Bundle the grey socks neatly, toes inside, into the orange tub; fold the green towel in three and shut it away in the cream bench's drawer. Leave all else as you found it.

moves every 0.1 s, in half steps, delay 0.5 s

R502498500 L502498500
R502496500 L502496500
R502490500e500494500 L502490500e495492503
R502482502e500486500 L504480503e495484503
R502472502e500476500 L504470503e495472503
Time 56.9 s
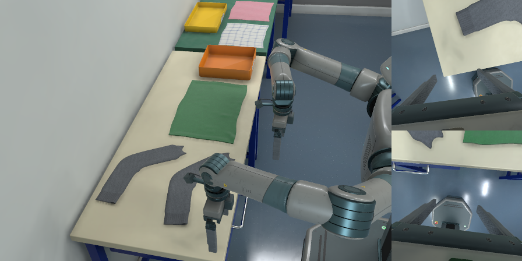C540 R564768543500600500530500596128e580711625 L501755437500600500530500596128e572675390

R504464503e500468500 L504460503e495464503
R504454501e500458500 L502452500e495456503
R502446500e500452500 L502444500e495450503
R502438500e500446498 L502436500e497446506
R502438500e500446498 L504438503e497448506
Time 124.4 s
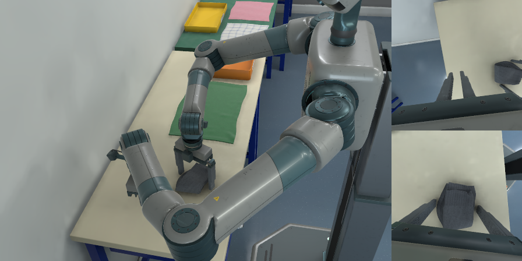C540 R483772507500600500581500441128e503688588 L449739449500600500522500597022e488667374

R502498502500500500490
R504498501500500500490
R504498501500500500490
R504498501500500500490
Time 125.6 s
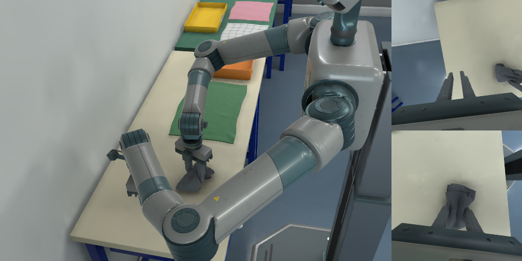C540 R483771507500600500581500441038e503688588 L449739449500600501522500597022e488667374

R502498502498500500490
hold
hold
hold
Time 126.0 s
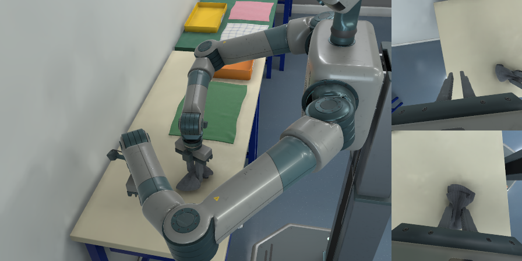C540 R483772507500600500581500441022e503688588 L449739449500600500522500597022e488667374

hold
R504498501
hold
hold
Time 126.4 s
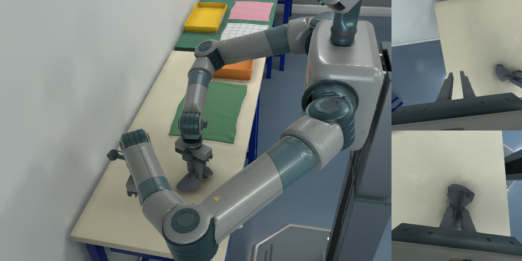C540 R483771507500600500581500441019e503688588 L449739449500600501522500597022e488667374

R502496502
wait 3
R505468511
R507436521
R508412527
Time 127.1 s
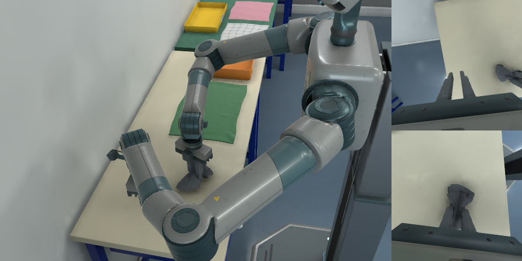C540 R483771507500600500581500441019e503688588 L449739449500600500522500597022e488667374

R509408534
R512412540
R514420557
R522434588502496500500e526448583
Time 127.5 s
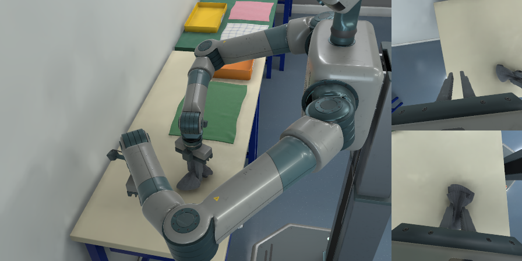C540 R483770507500600500581500441018e503688589 L449739449500600501522500597022e488667374

R529448623502492498500e548452612
R533466648500488498500e570462629
R536482657500488498500
R536492659500488498500
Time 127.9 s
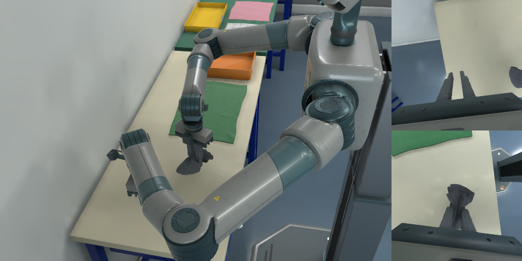C540 R484755513500600499581500441018e503678596 L449739449500600501523499597022e488667374

R536494659500488500500
R536494659500488500500
R536494659502490500500e624478605
R536494659502490498500e626474593
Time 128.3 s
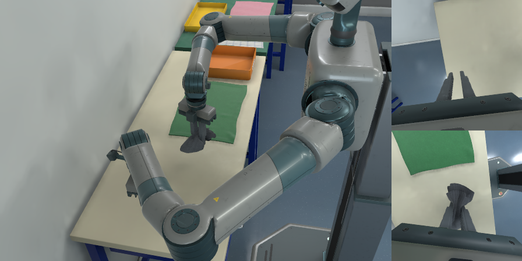C540 R488745531499600500583500444018e510670614 L449739449500600501522499597022e488667374

R536492657502488498500e628476581
R536494657500488498500e629480569
R534494658500488500500e634482562
R534494658502488500500e630484551
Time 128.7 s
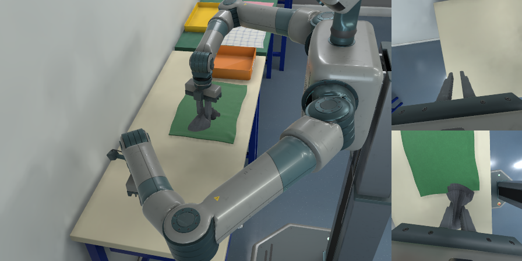C540 R494744560499600499587500450018e530667637 L449739449500600501522499597022e488667373

R536494659502488500500e624486540
R536492657502488500500e615482531
R534494656502488500500
R534492656502488500500
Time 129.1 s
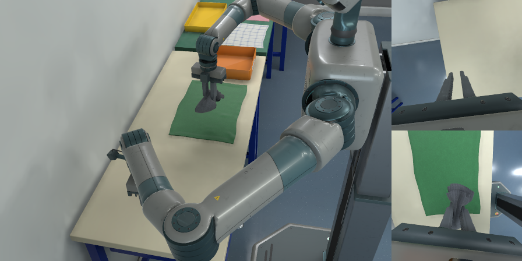C540 R500743588500600499590500456018e554663653 L449739450500600501522500597022e488667373

R534494656502488500500
R534494656502488500500
R534494656502488500500
R534494656502488500505
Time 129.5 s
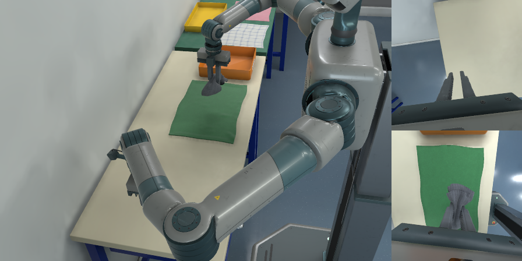C540 R506742616500600499593500463018e577660661 L449739450500600500522500597022e488667373

R534494655502490500500
R534498644502492500500
R529502632
R527506621
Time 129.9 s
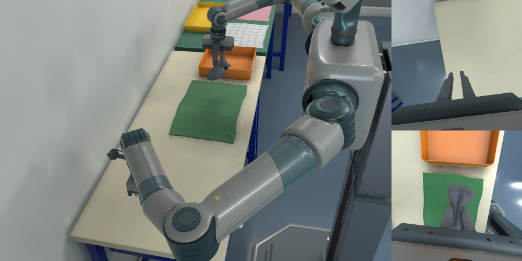C540 R512741644500600499595500469018e594658663 L449739450500600500522500597022e488667374

R524508615e484500502
R524510613e476498501
R523508606
R516504571
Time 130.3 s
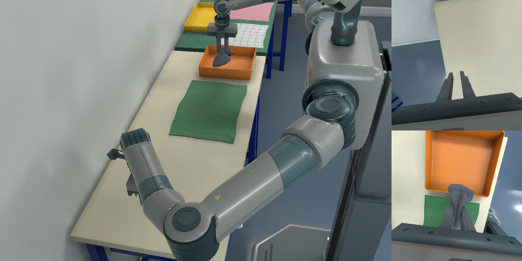C540 R517741671500600499597500475018e601658663 L449739450500600500522500597022e488667374

R507500533
hold
hold
R501496496
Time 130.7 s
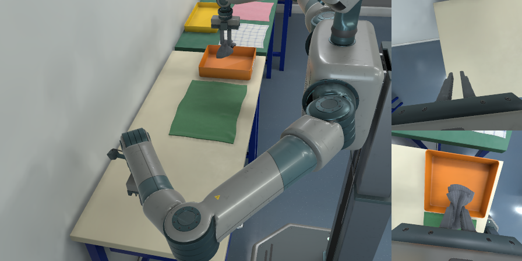C540 R522743693500600499597500476018e600658663 L449739450500600500522500597022e488667374

hold
R502498498500498500500
R502516498
R504548499
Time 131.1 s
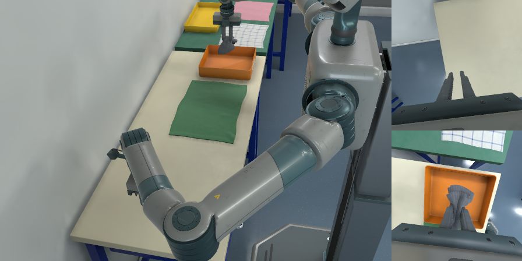C540 R524744703500600500597500476018e598658663 L449739450500600500523500597022e488667374

R506576501500498500500
R508592501
R508586503
R506572501
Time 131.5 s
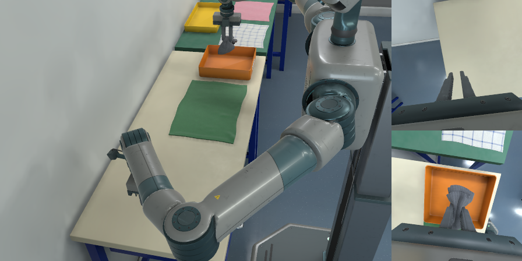C540 R524744703500600500597500476018e598658663 L449739450500600500522500597022e488667374

R504556499
R503548496
R503536496
R500520498
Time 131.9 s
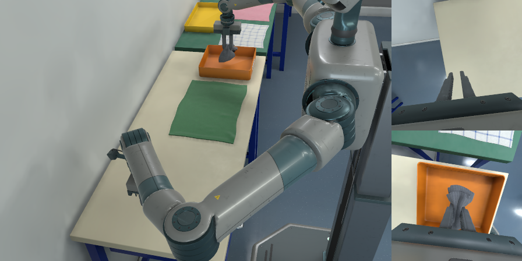C540 R525757703500600499597500477018e595661663 L449739450500600500522500597022e488667374

hold
hold
hold
hold
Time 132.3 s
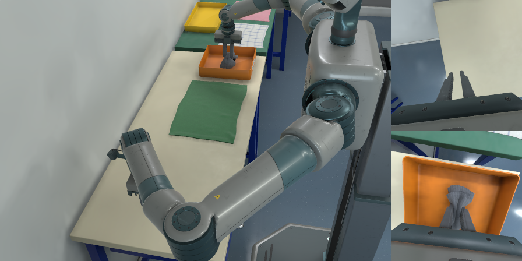C540 R525768703500600500597500477018e592665662 L449739450500600500522500597022e488667374

R502496498500500500540
R502492498500500500540
R502478498500500500540
R500458498500500500540
R500430498500500500540
R503410496500500500525
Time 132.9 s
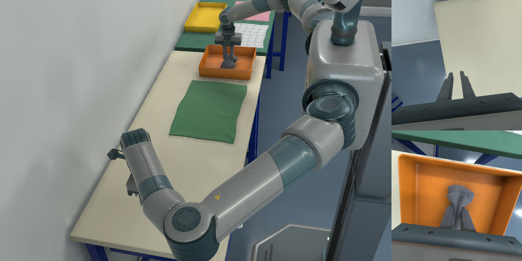C540 R525770703500600500597500477018e591667662 L449739450500600500522500597022e488667374

R503396496
R503400496
R502428498
hold
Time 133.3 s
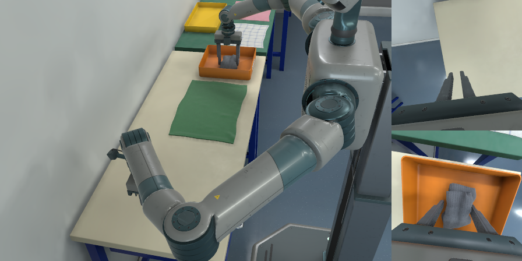C540 R525767704500600500597500477095e592665662 L449739450500600500522500597022e488667374

hold
hold
hold
hold
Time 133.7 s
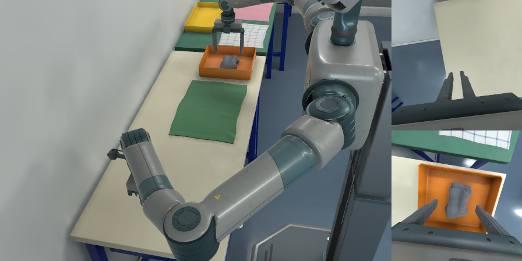C540 R525751703500600500597500477120e597660663 L449739450500600500522500597022e488667374

hold
R501496496
R501496494
hold
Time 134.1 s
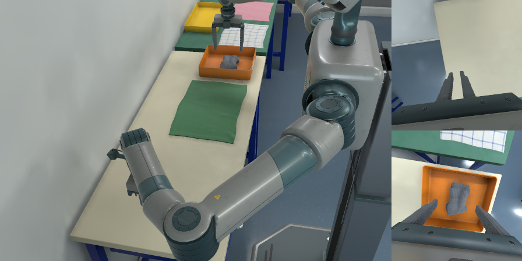C540 R525747703500600500597500477120e598659663 L449739450500600500522500597022e488667374

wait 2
R494496447500482500460 L505502537500500500508
R487496397500462500460 L505506578
R482496362500450500460 L507510608
R481496354500448500460 L506510614e444514595
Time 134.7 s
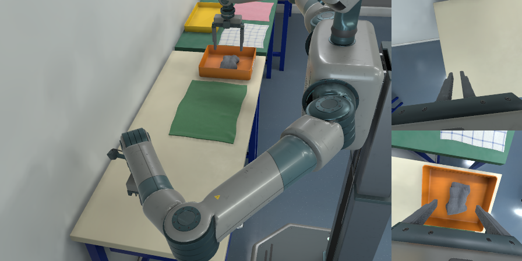C540 R525747703500600500597500477120e598659663 L449739450500600500522500597022e488667374

R481494350500448500460e504492501 L508510614e447512599
R479494349500446500460 L508510614e453514598
R479494349498446500485 L508510614e456512605
R479496349498446500500 L508510612500502500500e463516604
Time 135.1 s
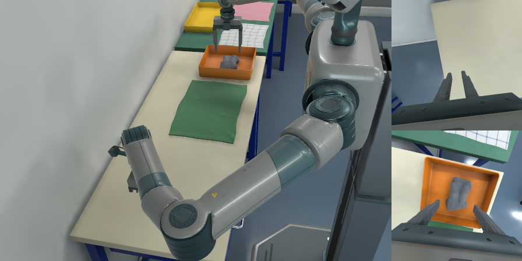C540 R524747696500600500599500486091e600659663 L449740455500600500522500597030e485668378

R481496350498446500500 L508508614e466512608
R481496350498446500500 L508510614
R481494350498446500500 L508510614
R481494350498448500500 L508510612502500502500
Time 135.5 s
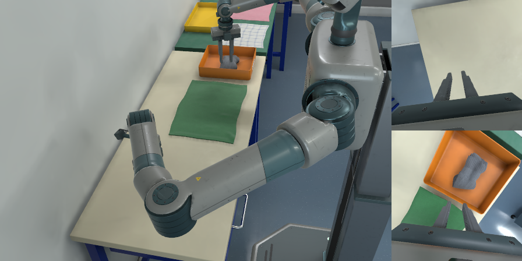C540 R520746670500600501598500518036e603658663 L450742476500600500522500597030e476670395

R479496349498448500500 L508508614
R479496349498448500500e399506485 L506508614
R479496351498446500500e392506480 L506508614
R481498356498448500500 L508510612502502500500
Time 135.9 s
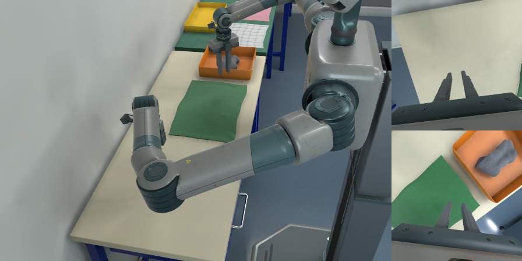C540 R516746644500600501587500549030e597658663 L451744497501600499523500597030e469673414

R480502362498456500500 L508510612
R480506372498466500500 L508510614e514500615
R477508383500474500500 L508508614e519498620
R478512390500480500500 L508508614
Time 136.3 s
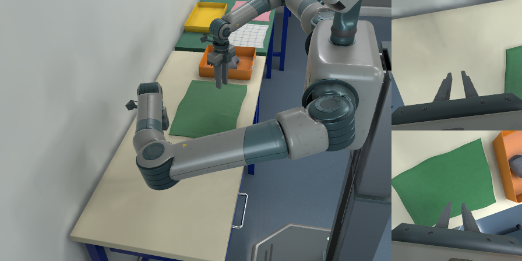C540 R512746618500600501567500575030e583660662 L452746517500600499523501597030e467675434

R477514394500482500500 L508508614
R475514393498484500500e401522441 L508508614
R475514395498484502500e406516438 L508508612502502502500
R476514400498484502500e412518435 L507508606
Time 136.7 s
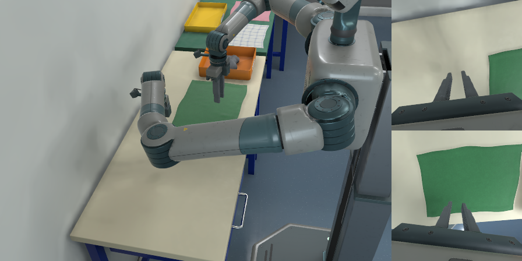C540 R508746594500600500543500590030e563663656 L453748538501600500524500597030e468676454

R486510429 L506504572
R493504463500494500500 L503500535
hold
L500498498502500502500
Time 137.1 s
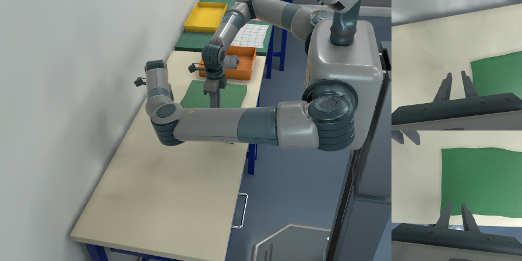C540 R504749575500600500532499595030e545667647 L454750559501600500524500597030e474676476

hold
R502498498
hold
hold
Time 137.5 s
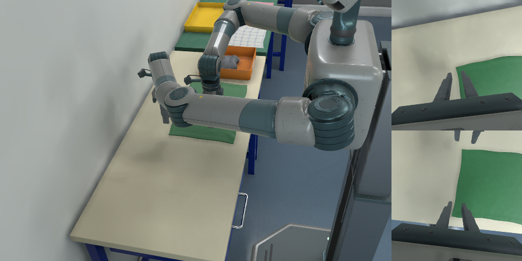C540 R500751562500600500525500597030e533669638 L455751573501600499525500597030e481676492

R502498500
hold
hold
hold
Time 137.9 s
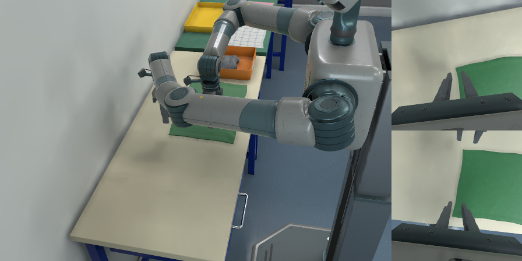C540 R500751562500600500525500597030e532669638 L455751573500600500525500597030e481676492

hold
B500496500
B499488500
B498478500
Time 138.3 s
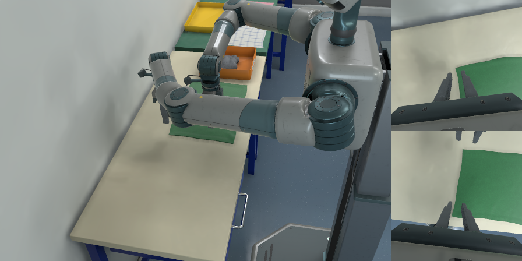C540 R500751562500600500525500597030e533669639 L455751573500600500525500597030e481676492

L506498503 B497470500
R505500505 B496463501
B496456501
B495450500
B495445500
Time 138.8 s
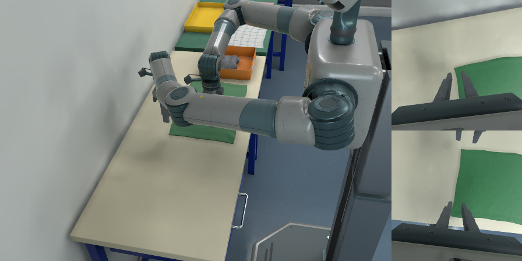C540 R501751564500600500525500597030e534669641 L456751576500600501525499597030e482676494

B495441501
B494438501
B494436500
B494436500
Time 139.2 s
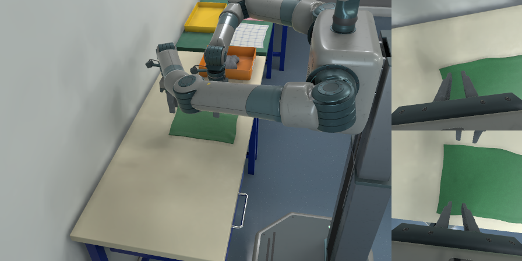C540 R507751581500600500525500597030e538669656 L462751593500600500525500597030e487676509

B494437501
B494439501
B495443500
B495448500
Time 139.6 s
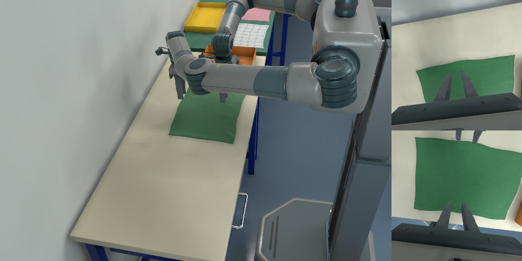C540 R515751606500600500525500597030e546669680 L470751617500600500524500597030e495676533

B496453500
B496459501
B497467500
B497475500
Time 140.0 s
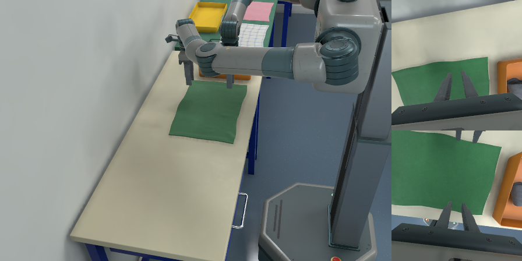C540 R524751632500600500524500597030e555669706 L478751643500600500524500597030e504676559

B498483500
B499492500
hold
hold
